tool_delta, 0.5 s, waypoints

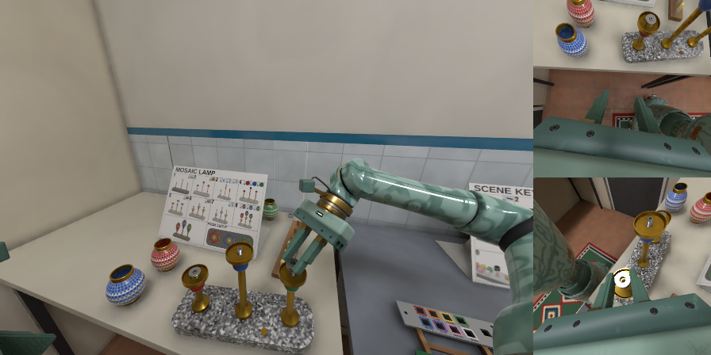R 54 281 278, -62 71 -34, -49 0 87, 26. L -288 300 138, 23 86 45, 89 0 -45, 45. Base. Head -36 20. Camera 480, 0 34 94, 100 0 0

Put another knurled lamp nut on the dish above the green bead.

R491500508500500500475 L500500500 B500500500 E500500
